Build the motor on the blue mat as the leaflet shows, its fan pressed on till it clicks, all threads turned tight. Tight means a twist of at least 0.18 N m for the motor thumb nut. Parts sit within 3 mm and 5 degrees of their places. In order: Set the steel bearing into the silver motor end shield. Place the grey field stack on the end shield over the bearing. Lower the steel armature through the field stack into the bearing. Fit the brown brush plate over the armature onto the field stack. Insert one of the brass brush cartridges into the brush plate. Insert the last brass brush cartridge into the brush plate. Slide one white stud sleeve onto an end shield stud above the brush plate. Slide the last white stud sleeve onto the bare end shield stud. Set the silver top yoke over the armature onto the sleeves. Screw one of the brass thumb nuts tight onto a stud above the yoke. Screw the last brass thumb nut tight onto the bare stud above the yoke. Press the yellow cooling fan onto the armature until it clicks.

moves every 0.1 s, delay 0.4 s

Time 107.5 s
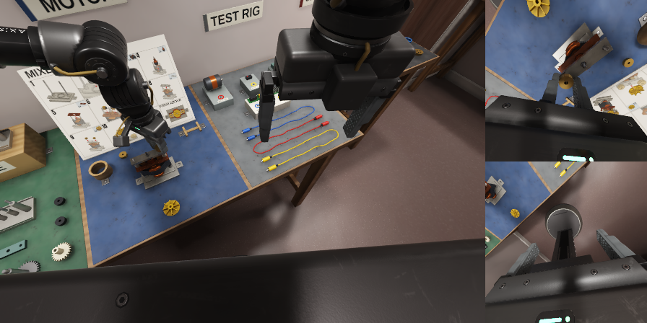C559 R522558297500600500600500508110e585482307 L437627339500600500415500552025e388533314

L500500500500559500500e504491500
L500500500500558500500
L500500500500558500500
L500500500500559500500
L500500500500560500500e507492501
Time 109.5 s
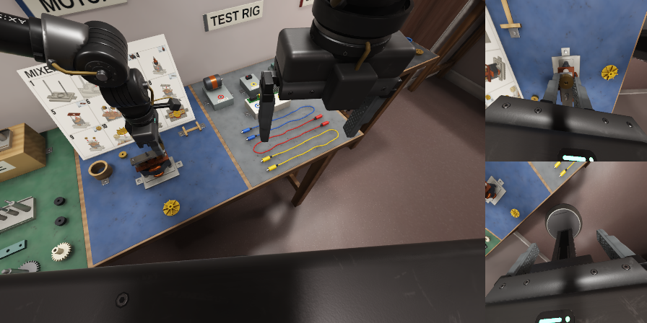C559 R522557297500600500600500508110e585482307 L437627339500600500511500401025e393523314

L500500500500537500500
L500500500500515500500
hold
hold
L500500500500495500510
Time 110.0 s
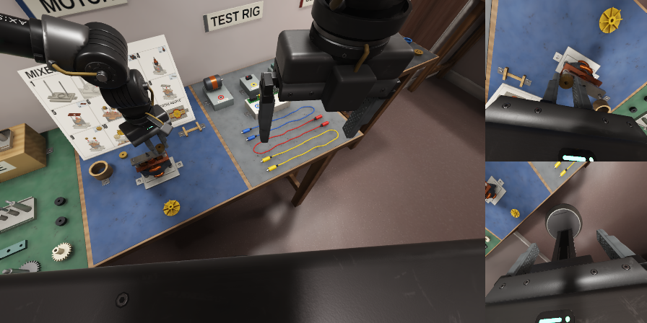C559 R522558297500600500600500508110e585482307 L437627339500600500423500437025e393523314

L500500500500487500508
L500500500500470500500
L500500499500453500500
L500500499500444500500
L500500500500441500500e497506500
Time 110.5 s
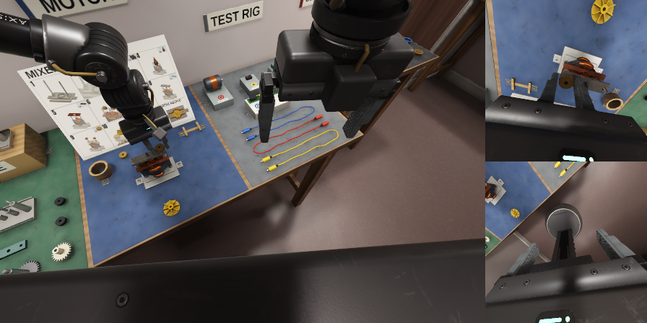C559 R522558297500600500600500508110e585482307 L437627339500600500417500444035e393523314

L500500500500441500500
L500499500500441500500
L500500500500441500500
L500500500500441500500e497506500
L500500500500441500500
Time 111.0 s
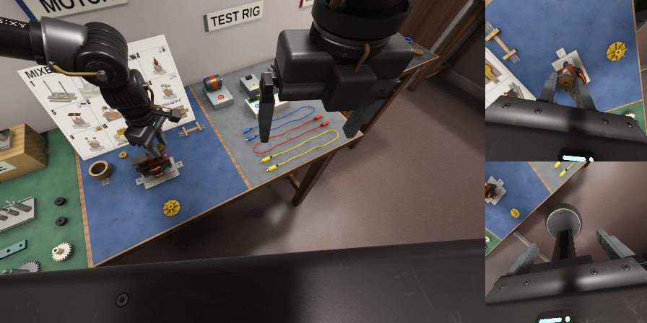C559 R522558297500600500600500508110e585482307 L437627339500600500487500401033e391526314

L500499500500441500500
L500500500500441500500
L500500499500440500500e499505500
L500500499500441501500
L500500500500441500500
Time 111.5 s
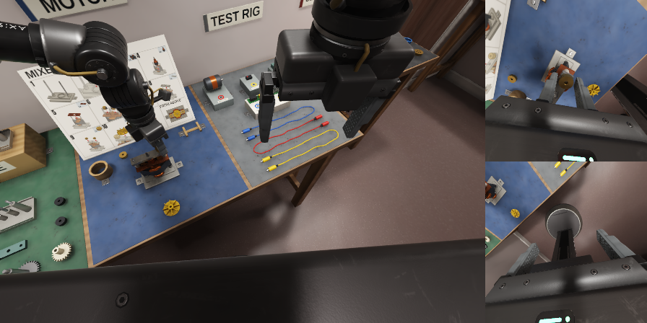C559 R522558297500600500600500508110e585482307 L437627339500600500578500437033e389530314

L501500500500441500500
L500500500500441500500e499504500
L500500500500441500500e502495500
L500500500500440500500
L500500500500441500500e500501500
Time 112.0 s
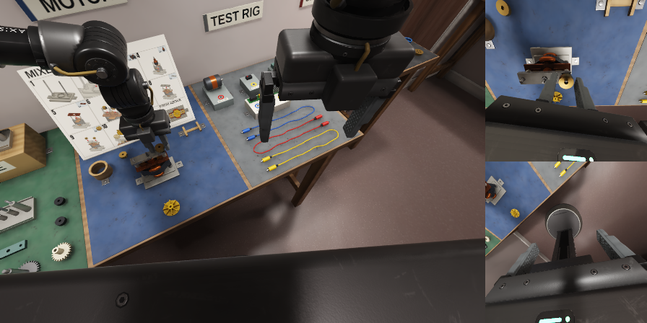C559 R522558297500600500600500508110e585482307 L437627339500600500594500534033e388533314

L500500500500441500500
L500500500500441500500e501496500
L500500500500441500500
L500499500500441500500e500499500
L500500499500440500500
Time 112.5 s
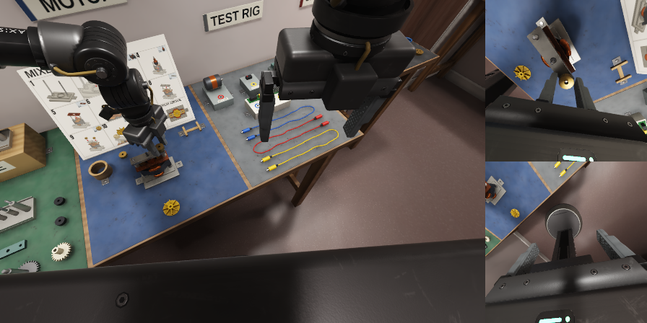C559 R522557297500600500600500508110e585482307 L437627339500600500520500598033e387534314

L500500499500440500500e501498500
L500500500499444500500e504494501
L500499500500464500500
L500500500500485500500
hold
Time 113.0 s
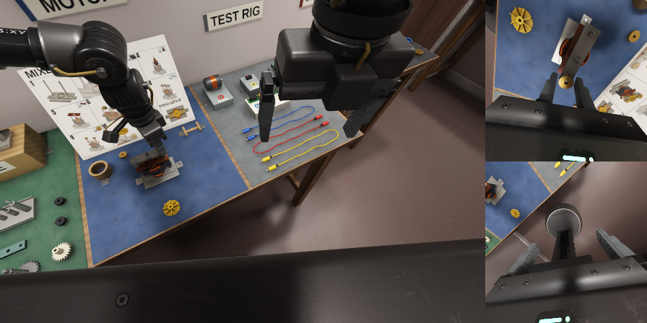C559 R522558297500600500600500508110e585482307 L437627339500600500426500568033e387534314

L500500500
hold
L500500500500503500487
L500500500500507500500
L500500500500521500500
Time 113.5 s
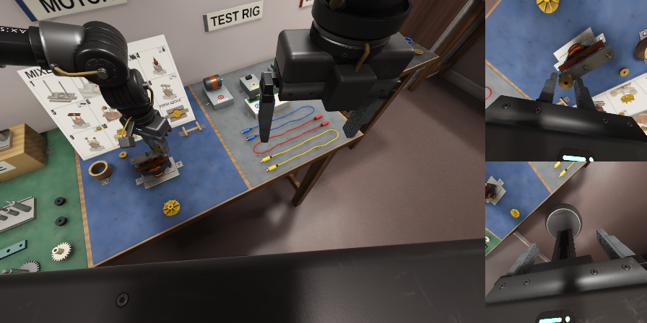C559 R522558297500600500600500508110e585482307 L437627339500600500405500531033e388533314

L500500500500539500500
L500500500500553500500e503492500
L500500500500558500500
L500500500500560500494
L500500500500559500500e503492500
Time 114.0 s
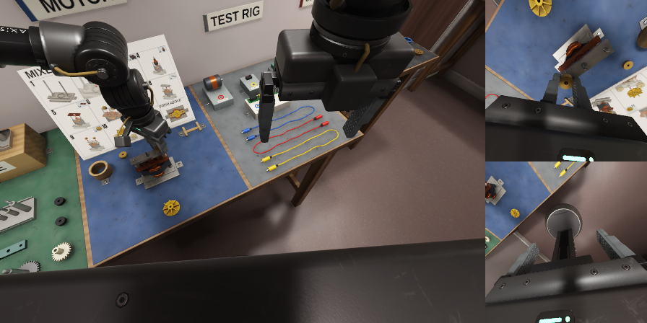C559 R522558297500600500600500508110e585482307 L437627339500600500413500549025e388533314

L500500500500559500500
L500500500500559500500
L500500500500559500500e505491500
L500500500500559500500
L500500500500560500500
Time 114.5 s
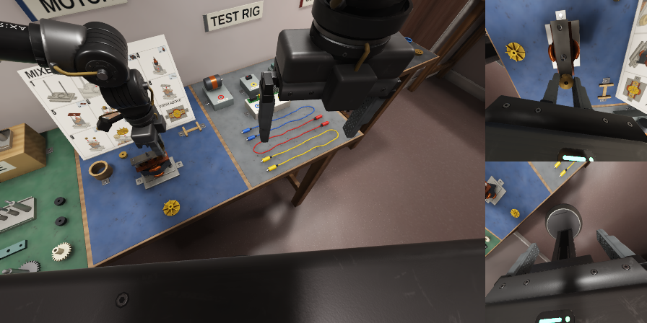C559 R522558297500600500600500508110e585482307 L437627339500600500494500600025e389529314

L500500500500560500500
L500500499500559500500e505491500
L500500499500559500500e502497500
L500500499500560500500
L500500499500560500500
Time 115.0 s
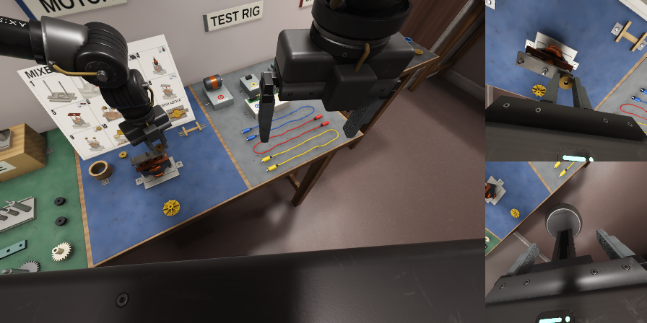C559 R522558297500600500600500508110e585482307 L437627339500600500583500556025e391526314

L500500499500560500500
L500500500500560500500e497505500
L500500500500560500500
L500500500500559500500
L500500500500559500500
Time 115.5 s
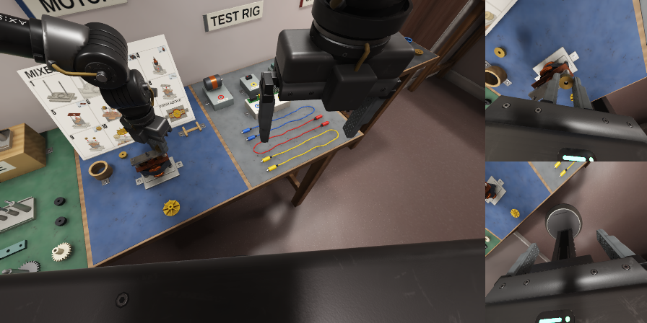C559 R522558297500600500600500508110e585482307 L437627339500600500595500469025e393523314

L500500500500559500500e498503500
L500500500500559500500
L500500500500560500500
L500500500500560500500
L500500500500559500500
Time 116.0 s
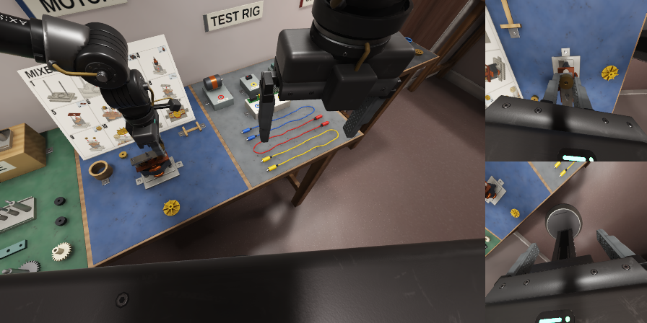C559 R522558297500600500600500508110e585482307 L437627339500600500522500402025e393523314

L500500500500547500500
L500500500500525500500
L500499500500508500500
hold
hold
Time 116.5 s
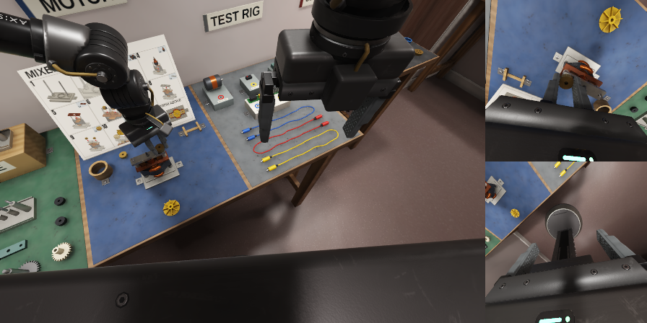C559 R522558297500600500600500508110e585482307 L437627339500600500422500437025e393523314

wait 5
L500498500500495500510
L500498500500487500508
L500499500500469500500e500501500
L500500499500453500500
L500500499500444500500
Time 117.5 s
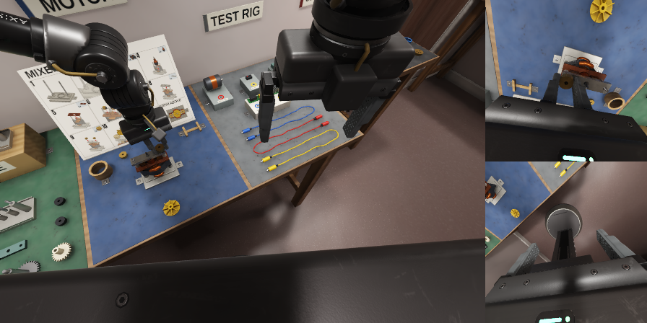C559 R522558297500600500600500508110e585482307 L437627339500600500414500448025e393522314

L500500500500441500500
L500501500500440500500
L500500500500441500500e497506500
L500500499500441500500
L500500500500440500500
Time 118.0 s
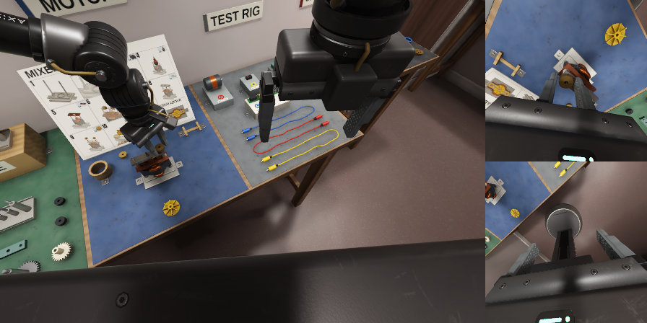C559 R522558297500600500600500508110e585482307 L437627339500600500457500410033e392523314

L500500500500440500500
L500500500500440500500e497506500
L500500500500441500500
L500500500500441500500
L500500500500441500500
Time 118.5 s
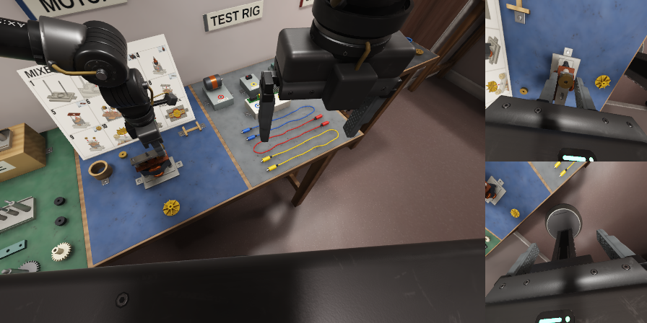C559 R522557297500600500600500508110e585482307 L437627339500600500555500417033e390527314

L500500499500440500500e498505500
L500500499500440500500
L500500500500441500500
L500500500500440500500
L500500500500441500500e503500501
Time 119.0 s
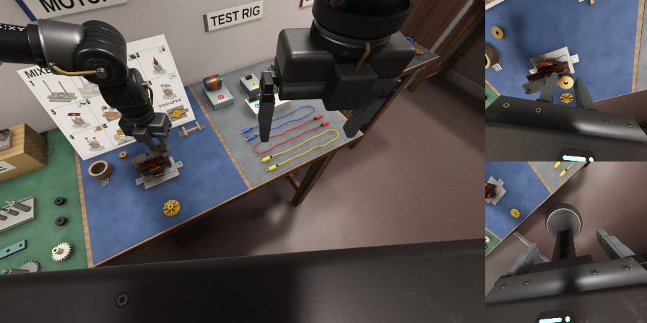C559 R522557297500600500600500508110e585482307 L437627339500600500600500505033e388532314

L500500500500441500500e505494501
L500499500500441500500
L501499499500441500500
L500500499499440500500e499502500
L499501500499440500500e502493500
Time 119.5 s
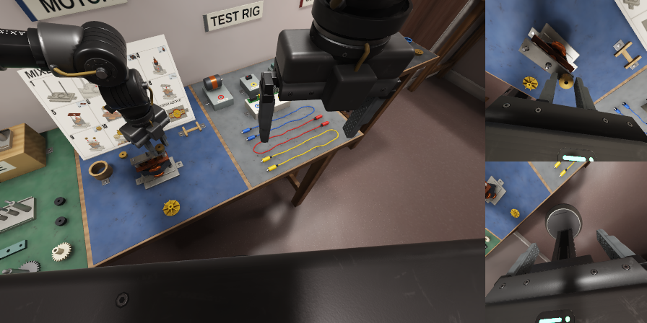C559 R522558297500600500600500508110e585482307 L437627339500600500547500588033e387534314

L500500501500440500500
L501499500500440500500
L501500499500444500500e498505500
L499500500500463500500
L499500500500485500500
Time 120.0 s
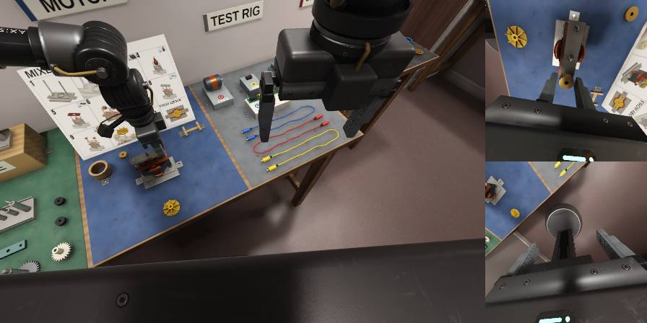C559 R522557297500600500600500508110e586482307 L437627339500600500449500586033e388533314

L500500500500497500500
hold
hold
L500499500500505500482
L500499500500513500500
